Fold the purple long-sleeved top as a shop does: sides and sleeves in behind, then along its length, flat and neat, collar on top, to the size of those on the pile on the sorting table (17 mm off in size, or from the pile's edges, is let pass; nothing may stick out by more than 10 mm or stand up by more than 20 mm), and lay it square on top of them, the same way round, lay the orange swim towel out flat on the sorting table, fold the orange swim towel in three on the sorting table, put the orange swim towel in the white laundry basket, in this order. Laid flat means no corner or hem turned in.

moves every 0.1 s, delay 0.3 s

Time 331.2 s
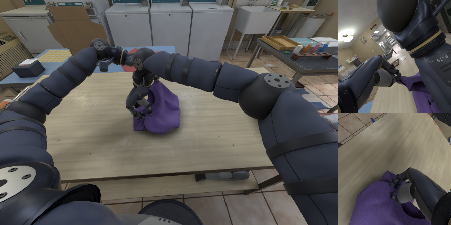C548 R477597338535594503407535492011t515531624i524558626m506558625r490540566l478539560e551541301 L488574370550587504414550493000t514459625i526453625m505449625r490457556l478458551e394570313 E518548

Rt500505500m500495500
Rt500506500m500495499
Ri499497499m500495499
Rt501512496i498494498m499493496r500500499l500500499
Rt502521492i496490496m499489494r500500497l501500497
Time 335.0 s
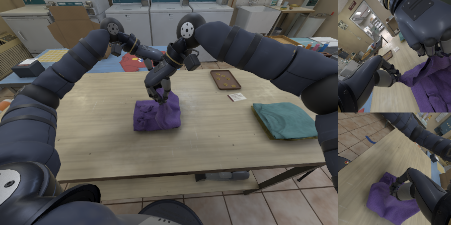C548 R495574335510599501401510492000t515537625i522549625m508548626r490543556l478542551e579535297 L492573370521598502403521492000t514459625i526453625m505449625r490457556l478458551e404563323 E518548

R524492502 L525493502500500506500
R524493501500500499500 L525495502499500506500
R524495501500499501500e517499493 L525496502499500506500
R525497502499500504500e522504491 L525497502500500506500
R526498502499500507500e523508491 L525497502500500506500
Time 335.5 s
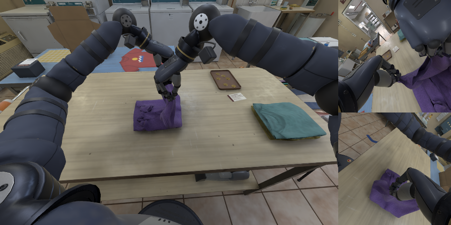C548 R504570335511599501401511492000t515537625i522549625m508548626r490543556l478542551e585534295 L501570371512599501401512492000t514459625i526453625m505449625r490457556l478458551e414559329 E518548

R527498502499500507500 L525498502500500506500
R526499502499500507500 L525500502500500506500
R525501503499500507500 L525502502500500505500
R525504503499500506500 L525504502500499505500
R526506502499500506500 L524507502500499505500
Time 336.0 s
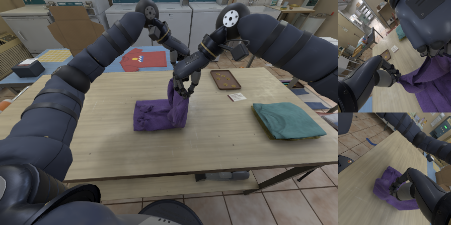C548 R517568336504600501400504491000t515537625i522549625m508548626r490543556l478542551e596537290 L514568372501600499400501492000t514459625i526453625m505449625r490457556l478458551e429554335 E518548

R525508502500500506500 L523508501500500505500e524493502
R524510502500500506500 L523509501500500505500e523493501
R523510502499500506500 L522511502500500504500
R522512501499500506500 L521512502500500504500
R521515502499500505500 L520515502500500505500
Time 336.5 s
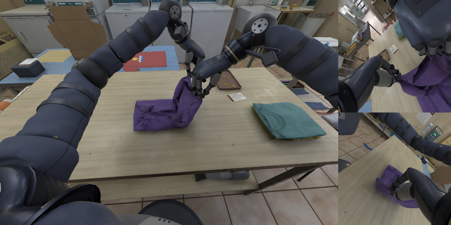C548 R530570337491600500401491492000t514537625i522549625m508548626r490543556l478542551e607545285 L526571373491600499401491491000t514459625i526453625m505449625r490457556l478458551e444550337 E518548

R520515502499500505500 L520515502500500505500
R520516502500500506500 L519516501500500504500
R519517501500500506500 L517517501500500504500
R518518501499500505500e508511491 L516518501500500504500
R516519502499500504500 L516518501500500503500
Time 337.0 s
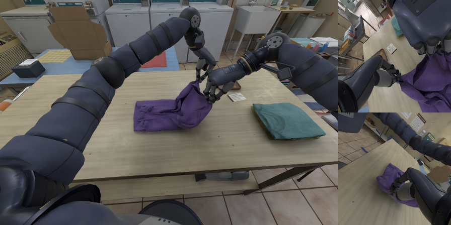C548 R541578338481598498402481492000t514537625i522549625m508548626r490543556l478542551e613554280 L537578374483598498402482492000t514459625i526453625m505449625r490457556l478458551e458550337 E518548

R516520502500500504500 L516519502500500503500
R515520501500500504500 L515519502500500503500
R515521501500500504500 L514520501500500503500
R514521501500500504500 L513521501500500503500
R513522501499500503500 L512521501500500503500
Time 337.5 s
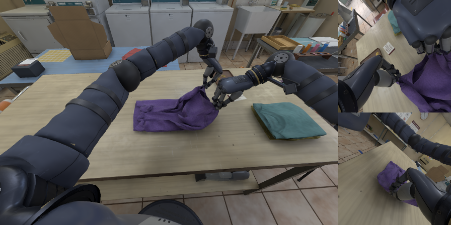C548 R550587339472596498404472492000t514537625i522549625m508548626r490543556l478542551e617560275 L546587375476597497403476492000t514459625i527452625m505449625r490457556l478458551e470551335 E518548

R512521501499500503500 L512520501500500503500
R509516501500500502500 L509516500e515500494
R506511500500500501500 L506511500501500501500e509498497
R502506500 L502505500
R500503500500500500500 L500502500500500500500
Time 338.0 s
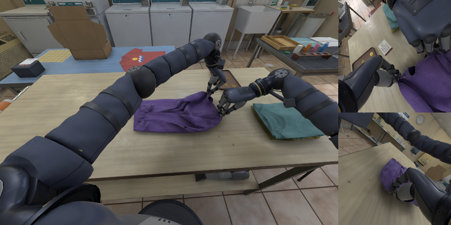C548 R558599340465594497407465492000t514537625i522549625m508548626r490543556l478542551e618568272 L553598376470595497405470492000t514459625i527452625m505449625r490457556l478458551e482554331 E518548

hold
hold
hold
L500500500
hold
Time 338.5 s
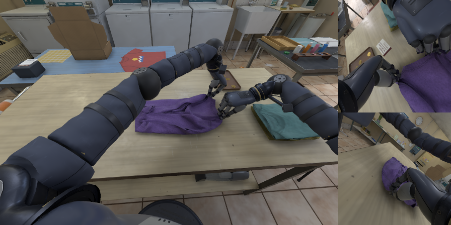C548 R559602340464593497407464492000t514537625i522549625m508548626r490543556l478542551e618570271 L554602376469595497405469492000t514459625i527452625m505449625r490457556l478458551e484554330 E518548

R501500499 L501501500
R503501499500500501500 L502502500
R505503499 L504503500
R506505500 L506505501
R507506499 L506506501
R507506499500500501500 L506506501
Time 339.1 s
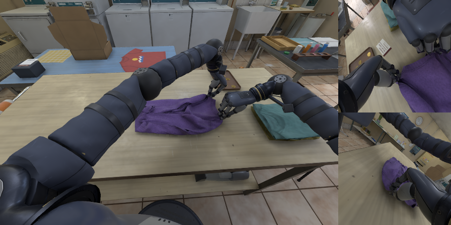C548 R560602340464593497407464492000t514537625i522549625m508548626r490543556l478542551e618570271 L555603376469595497405469492000t514459625i527452625m505449625r490457556l478458551e485554330 E518548

R506505499 L505505501
R504504499 L504503501501500500500
R503502500 L502502501
hold
hold
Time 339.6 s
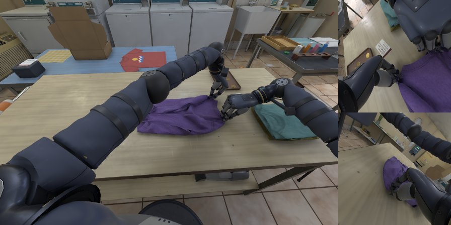C548 R563605339462593497408462492000t514537625i522549625m508548626r490543556l478542551e618572270 L558605376469595497405469492000t514459625i527452625m505449625r490457556l478458551e491554326 E518548

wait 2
Rt503524491i498490496m497491495 Lt503479491i495508496m500508495r500500501l500500501
Rt502511495i501500499m498501497r500498503l501498502 Lt502492496i497499499m501500498r500501502l501502502
Rt501497498i502511500m500513499r500499505l501497505 Lt501507499i498488501m501490500r500502505l501501505
Rt501492499i502515500m502516500r500498506l501498508 Lt501513500i498488500m501488500r500503508l500502505
Rt501489500i501516499m501515501 Lt501515500i499485500m501488500l500501503
